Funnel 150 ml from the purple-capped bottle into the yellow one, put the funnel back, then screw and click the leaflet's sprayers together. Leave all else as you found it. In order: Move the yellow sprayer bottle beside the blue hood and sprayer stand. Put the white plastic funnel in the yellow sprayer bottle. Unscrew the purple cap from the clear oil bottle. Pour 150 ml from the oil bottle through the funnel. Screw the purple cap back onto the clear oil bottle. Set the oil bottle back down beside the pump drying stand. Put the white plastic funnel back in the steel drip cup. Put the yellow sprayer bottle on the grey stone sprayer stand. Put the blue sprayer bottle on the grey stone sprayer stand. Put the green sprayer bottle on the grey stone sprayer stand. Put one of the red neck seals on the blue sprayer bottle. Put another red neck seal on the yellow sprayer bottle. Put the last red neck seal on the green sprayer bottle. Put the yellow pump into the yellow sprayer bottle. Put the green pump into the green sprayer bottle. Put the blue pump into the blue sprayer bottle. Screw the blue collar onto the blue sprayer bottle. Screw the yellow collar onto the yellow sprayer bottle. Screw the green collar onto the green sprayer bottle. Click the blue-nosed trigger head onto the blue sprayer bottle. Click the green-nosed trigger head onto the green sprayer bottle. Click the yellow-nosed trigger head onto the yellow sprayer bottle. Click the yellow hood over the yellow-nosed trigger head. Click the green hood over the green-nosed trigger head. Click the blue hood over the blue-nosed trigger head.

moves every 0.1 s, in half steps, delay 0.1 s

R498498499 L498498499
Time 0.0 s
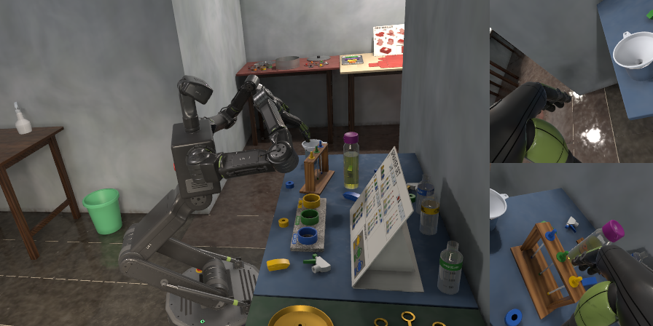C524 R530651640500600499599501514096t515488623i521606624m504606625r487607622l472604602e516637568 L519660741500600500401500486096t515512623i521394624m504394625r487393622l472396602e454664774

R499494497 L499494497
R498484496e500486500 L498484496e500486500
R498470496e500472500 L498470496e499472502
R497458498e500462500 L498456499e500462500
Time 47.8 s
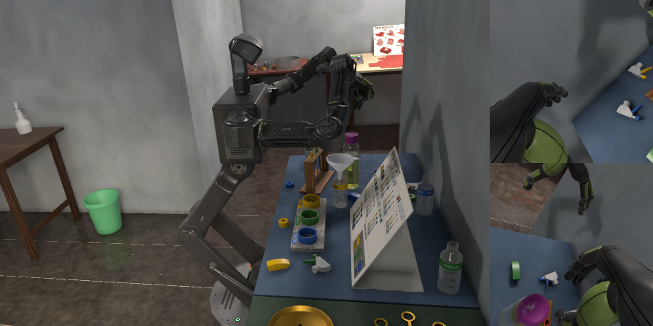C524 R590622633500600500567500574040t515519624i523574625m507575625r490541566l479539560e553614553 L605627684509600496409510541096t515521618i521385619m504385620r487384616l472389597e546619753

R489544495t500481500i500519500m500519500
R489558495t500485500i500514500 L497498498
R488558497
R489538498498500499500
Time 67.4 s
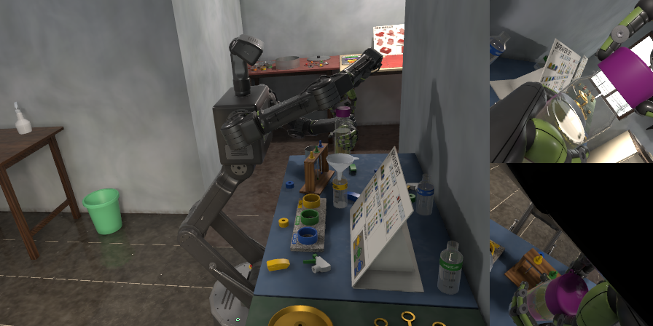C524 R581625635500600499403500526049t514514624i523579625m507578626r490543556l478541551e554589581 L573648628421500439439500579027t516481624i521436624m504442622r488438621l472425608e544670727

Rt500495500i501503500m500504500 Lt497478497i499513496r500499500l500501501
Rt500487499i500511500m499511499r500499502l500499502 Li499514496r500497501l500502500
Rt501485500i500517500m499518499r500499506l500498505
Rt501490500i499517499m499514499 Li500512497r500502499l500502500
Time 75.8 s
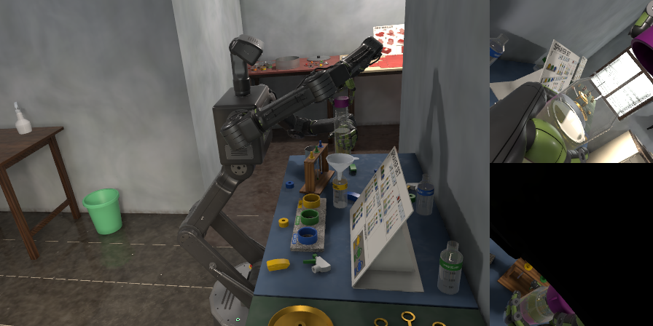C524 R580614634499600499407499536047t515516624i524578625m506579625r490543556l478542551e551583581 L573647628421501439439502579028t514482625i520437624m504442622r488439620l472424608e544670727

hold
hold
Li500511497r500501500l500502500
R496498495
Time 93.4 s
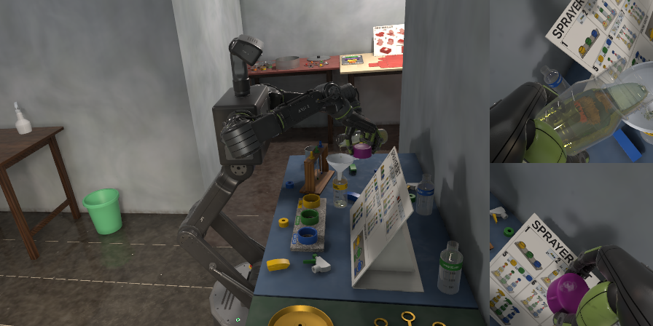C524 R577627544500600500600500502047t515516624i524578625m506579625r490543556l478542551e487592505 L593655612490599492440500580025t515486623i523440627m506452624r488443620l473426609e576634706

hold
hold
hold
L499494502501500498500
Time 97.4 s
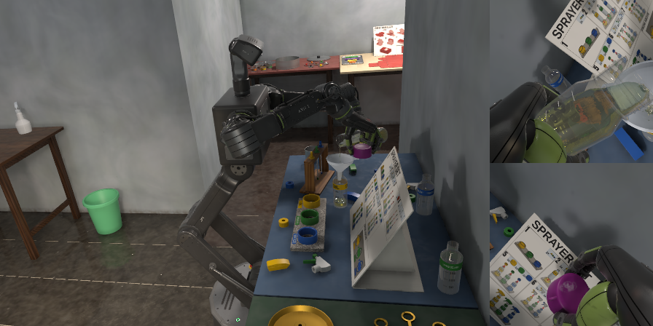C524 R577627544500600500600500502047t515516624i524578625m506579625r490543556l478542551e487592505 L593654612491599494440499580025t515486623i523440627m506452624r488443620l473426609e576633706

hold
L499496502501500498500
hold
hold
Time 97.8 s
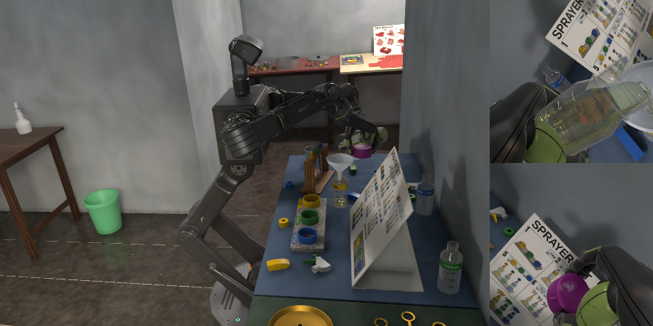C524 R577627544500600500600500502047t515516624i524578625m506579625r490543556l478542551e487592505 L593654612492600494440500580025t515486623i523440627m506452624r488443620l473426609e576633706

L498494503
hold
hold
hold
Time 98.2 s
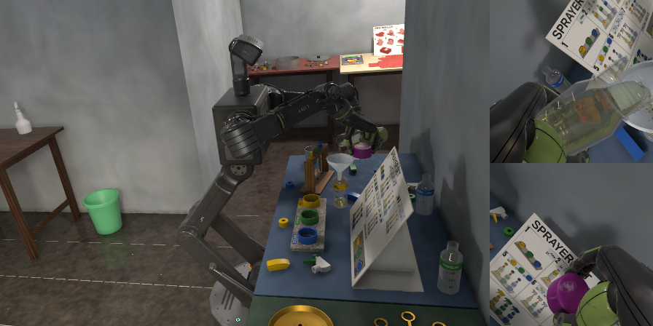C524 R577627544500600500600500502047t515516624i524578625m506579625r490543556l478542551e487592505 L593654612492600494440500580025t515486623i523440627m506452624r488443620l473426609e576633706

hold
hold
hold
hold
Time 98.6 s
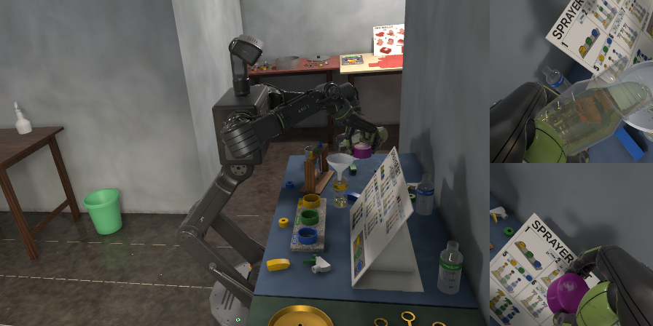C524 R577627544500600500600500502047t515516624i524578625m506579625r490543556l478542551e487592505 L593654612492600494440500580025t515486623i523440627m506452624r488443620l473426609e576633706

hold
hold
hold
hold
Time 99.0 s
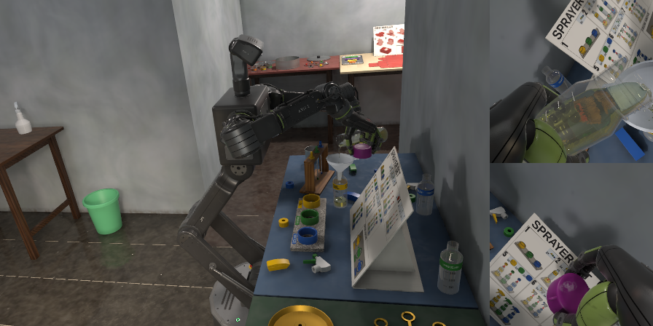C524 R577627544500600500600500502047t515516624i524578625m506579625r490543556l478542551e487592505 L593654612492600494440500580025t515486623i523440627m506452624r488443620l473426609e576633706

hold
L498494503501500498500
hold
hold
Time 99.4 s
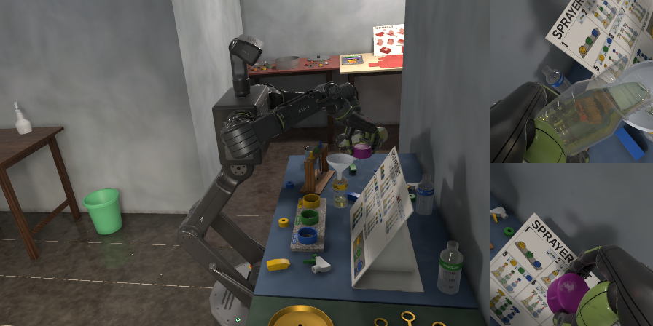C524 R577627544500600500600500502047t515516624i524578625m506579625r490543556l478542551e487592505 L593654612492600494440500580025t515486623i523440627m506452624r488443620l473426609e576633706

L497496501501500498500
hold
hold
L498494503501500498500
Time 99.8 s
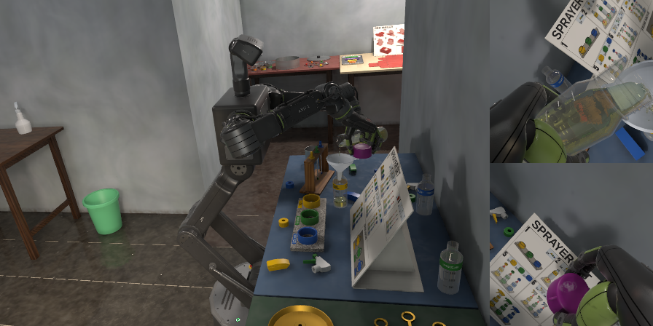C524 R577627544500600500600500502047t515516624i524578625m506579625r490543556l478542551e487592505 L593654612493600495440500580025t515486623i523440627m506452624r488443620l473426609e576633706

hold
hold
hold
hold
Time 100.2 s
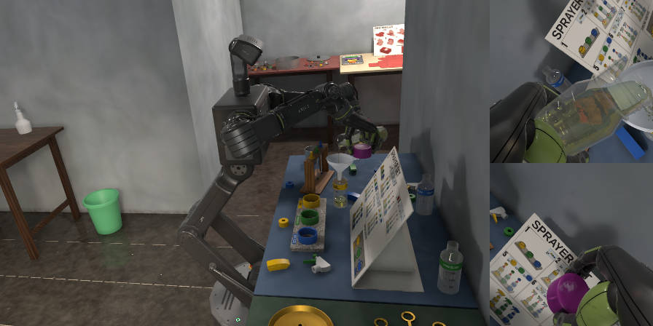C524 R577627544500600500600500502047t515516624i524578625m506579625r490543556l478542551e487592505 L592654612493600495440500580025t515486623i523440627m506452624r488443620l473426609e576633706

hold
hold
L499496502501500498500
hold
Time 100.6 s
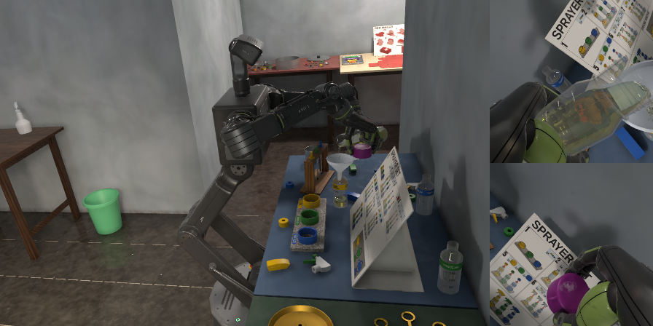C524 R577627544500600500600500502047t515516624i524578625m506579625r490543556l478542551e487592505 L592654612493600495440500580025t515486623i523440627m506452624r488443620l473426609e576633705

hold
hold
L498494503
hold
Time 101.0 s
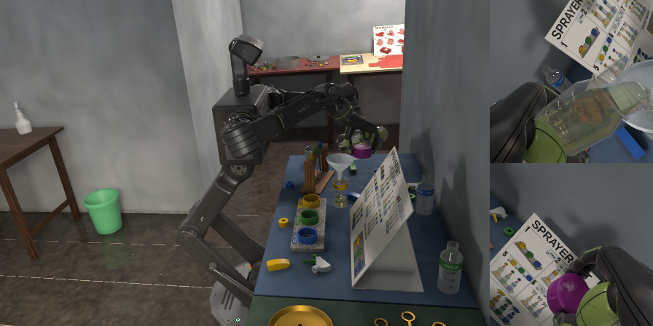C524 R577627544500600500600500502047t515516624i524578625m506579625r490543556l478542551e487592505 L593654612493600495440500580025t515486623i523440627m506452624r488443620l473426609e576633705

hold
hold
L499494502501500498500
hold
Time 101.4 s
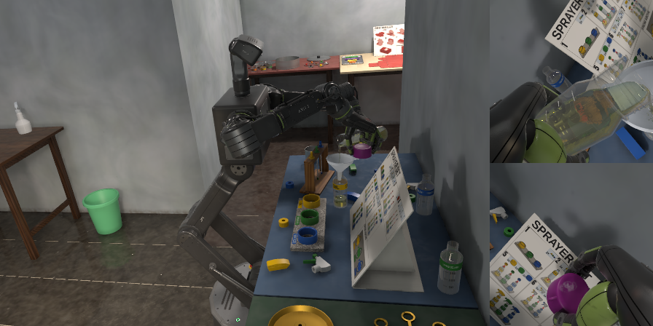C524 R577627544500600500600500502047t515516624i524578625m506579625r490543556l478542551e487592505 L593654612493600495440500580025t515486623i523440627m506452624r488443620l473426609e576633705

hold
hold
L498496503
hold
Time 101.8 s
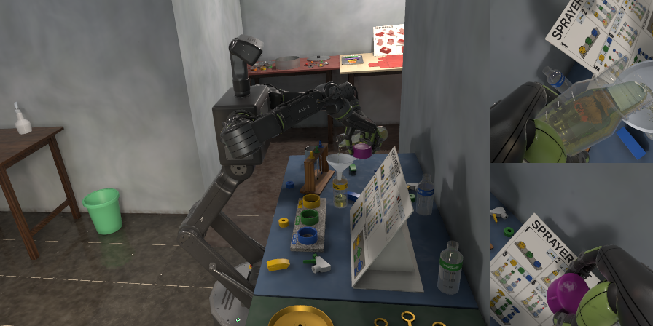C524 R577627544500600500600500502047t515516624i524578625m506579625r490543556l478542551e487592505 L593654612493600496440499580025t515486623i523440627m506452624r488443620l473426609e576632705

hold
hold
hold
hold
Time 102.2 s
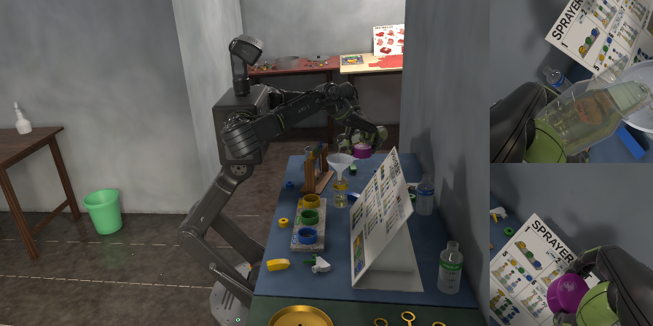C524 R577627544500600500600500502047t515516624i524578625m506579625r490543556l478542551e487592505 L593654612493600496440499580025t515486623i523440627m506452624r488443620l473426609e576632705

Rt504541485i497477495m500478493
hold
hold
hold
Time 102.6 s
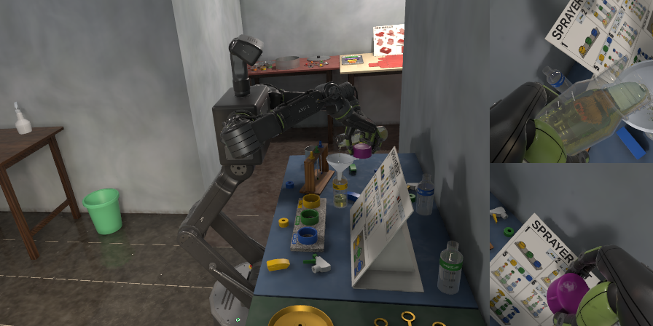C524 R577627544500600500600500502047t515516624i523578625m507578625r490543556l478542551e487592505 L593654612493600496440499580025t515486623i523440627m506452624r488443620l473426609e576632705

L499494502501500498500
hold
hold
L498496503
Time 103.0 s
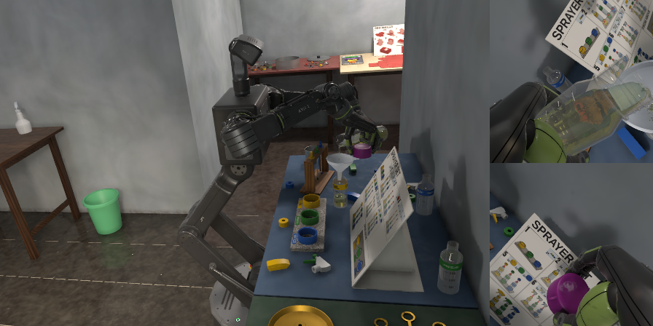C524 R577627544500600500600500502047t515516624i523578625m507578625r490543556l478542551e487592505 L593654612494600496440499580025t515486623i523440627m506452624r488443620l473426609e576632705

L498496503499500497500
hold
L498496503501500498500
hold
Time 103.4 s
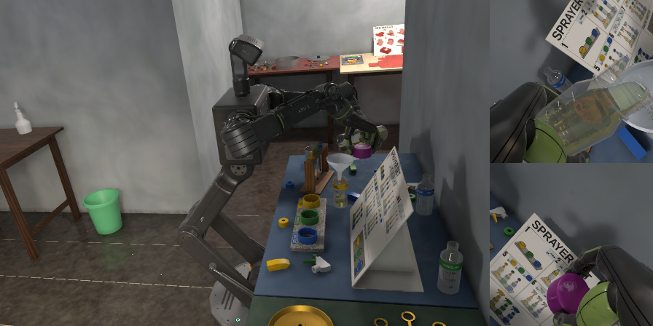C524 R577627544500600500600500502047t515516624i523578625m507578625r490543556l478542551e487592505 L593654612495600496440500580025t515486623i523440627m506452624r488443620l473426609e576632705

L499494502
hold
hold
hold
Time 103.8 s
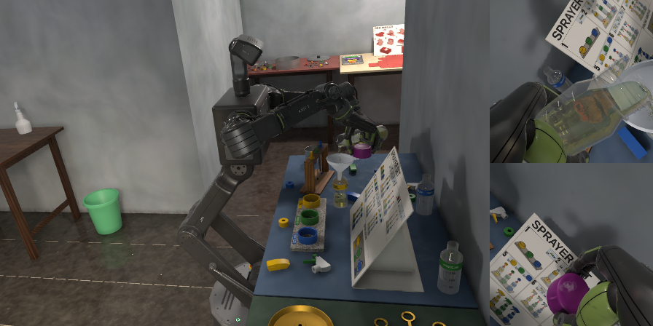C524 R577627544500600500600500502047t515516624i523578625m507578625r490543556l478542551e487592505 L593653612495600496440500580025t515486623i523440627m506452624r488443620l473426609e576632705

hold
L498496503501500498500
hold
hold
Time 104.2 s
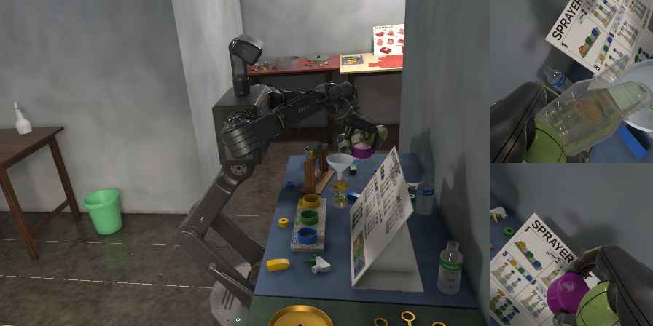C524 R577627544500600500600500502047t515516624i523578625m507578625r490543556l478542551e487592505 L593653612495600496440500580025t515486623i523440627m506452624r488443620l473426609e576632705

L499496502500500500500
L499500502498500503500
L498502503497500505500
L498504503494500505500
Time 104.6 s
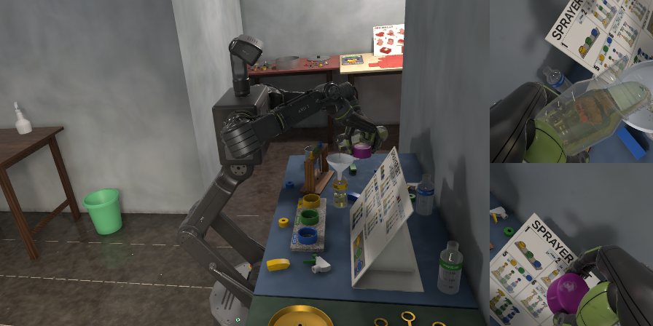C524 R577627544500600500600500502047t515516624i523578625m507578625r490543556l478542551e487592505 L593654612493600495440499580025t515486623i523440627m506452624r488443620l473426609e576632705

L498504503494500505500
L498502503497500505500
L499498502
hold
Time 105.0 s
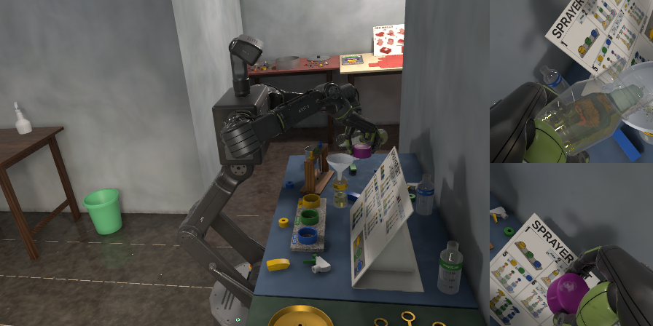C524 R577627544500600500600500502047t515516624i523578625m507578625r490543556l478542551e487592505 L592655612489599492440500580025t515486623i523440627m506452624r488443620l473426609e575635707

hold
hold
hold
hold
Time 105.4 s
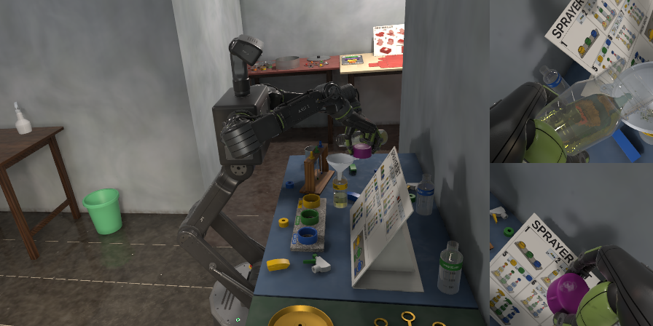C524 R577627544500600500600500502047t515516624i523578625m507578625r490543556l478542551e487592505 L592655612489599492440500580025t515486623i523440627m506452624r488443620l473426609e575635706

hold
hold
hold
hold
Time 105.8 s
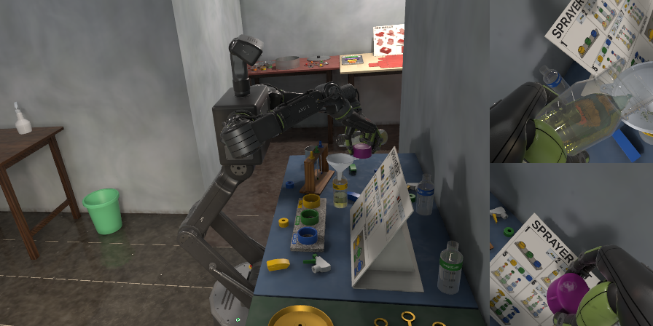C524 R577627544500600500600500502047t515516624i523578625m507578625r490543556l478542551e487592505 L592655612489599492440500580025t515486623i523440627m506452624r488443620l473426609e575635706

hold
hold
L498496503500500500500
hold
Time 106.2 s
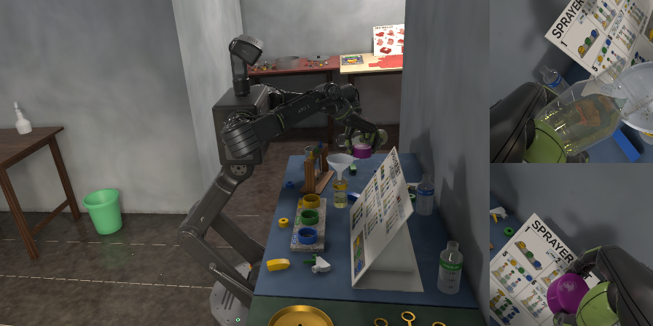C524 R577627544500600500600500502047t515516624i523578625m507578625r490543556l478542551e487592505 L592655612489599492440500580025t515486623i523440627m506452624r488443620l473426609e575635706

hold
hold
hold
hold
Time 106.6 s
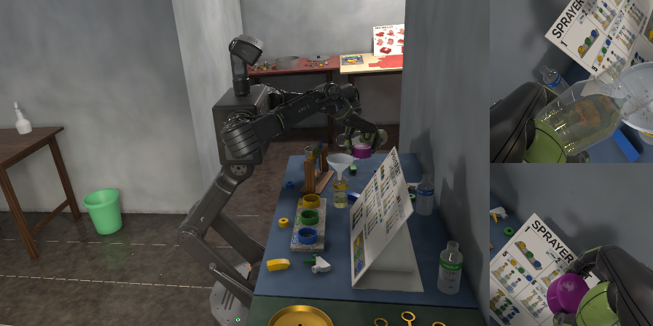C524 R577627544500600500600500502047t515516624i523578625m507578625r490543556l478542551e487592505 L592655612488599492440500580025t515486623i523440627m506452624r488443620l473426609e575635707

hold
hold
hold
hold
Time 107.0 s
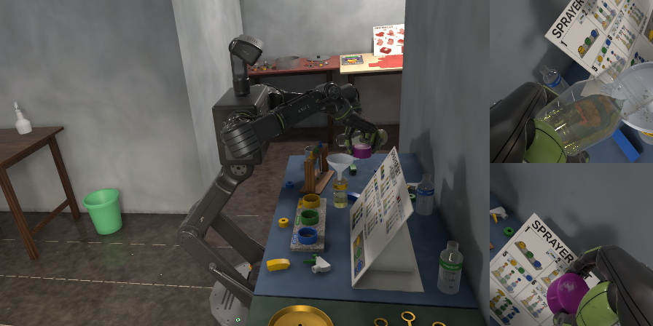C524 R577627544500600500600500502047t515516624i523578625m507578625r490543556l478542551e487592505 L592655612488599492440500580025t515486623i523440627m506452624r488443620l473426609e575635707

hold
hold
hold
hold
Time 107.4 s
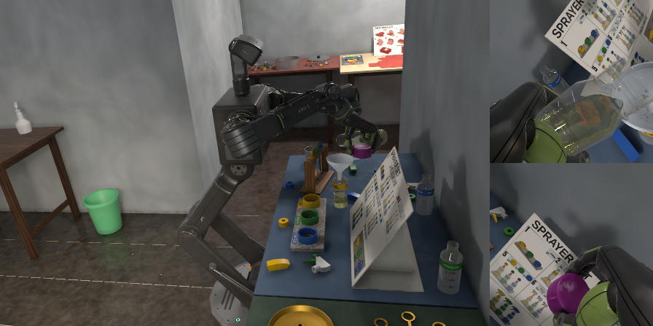C524 R577627544500600500600500502047t515516624i523578625m507578625r490543556l478542551e487592505 L592655612488599492440500580025t515486623i523440627m506452624r488443620l473426609e575635707

hold
hold
hold
hold
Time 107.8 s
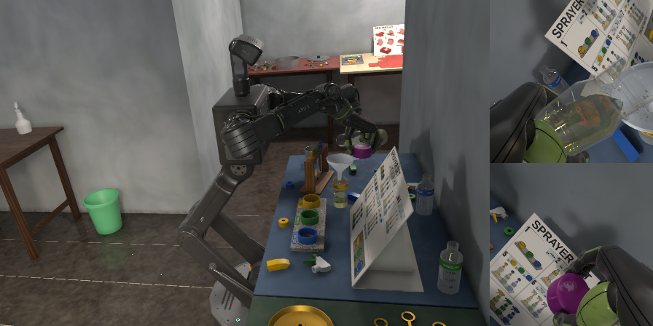C524 R577627544500600500600500502047t515516624i523578625m507578625r490543556l478542551e487592505 L592655612488599492440500580025t515486623i523440627m506452624r488443620l473426609e575635707

hold
hold
hold
hold
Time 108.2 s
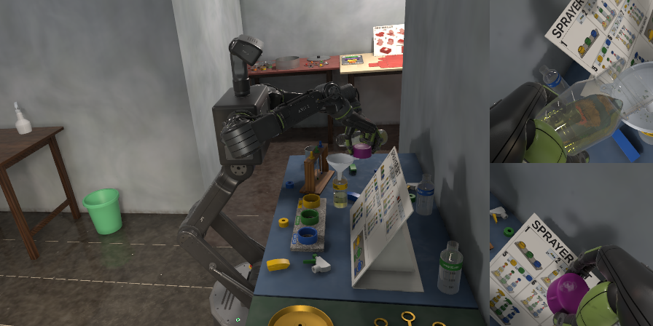C524 R577627544500600500600500502047t515516624i523578625m507578625r490543556l478542551e487592505 L592655612488599492440500580025t515486623i523440627m506452624r488443620l473426609e575635707

Rt505542486i498478496
hold
R498498503500498500500
R497502505502492501500
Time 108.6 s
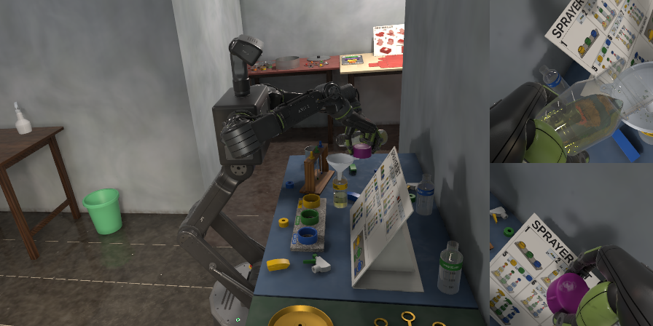C524 R577627544500600500600500502047t515516624i524578626m507578625r490543556l478542551e487592505 L592655612488599492440500580025t515486623i523440627m506452624r488443620l473426609e575635707

R495508507503484499500
R496518509507472497500
R495528514509458497500
R493536517511448495500
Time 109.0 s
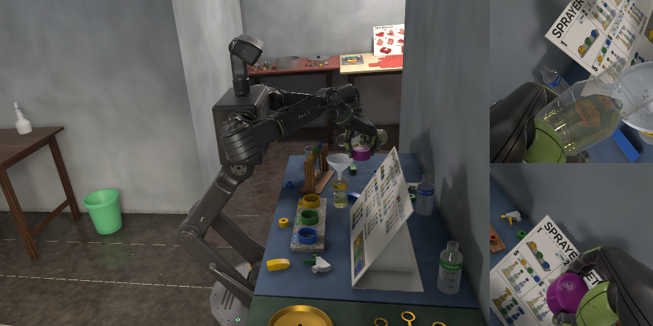C524 R576631546500600504598499519047t516516624i524578626m507578625r490543556l478542551e486595504 L592655612488599492440500580025t515486623i523440627m506452624r488443620l473426609e575635707

R492540519511442495500
R493540517511440495500
R495540518512442493500
R493544522513446487500
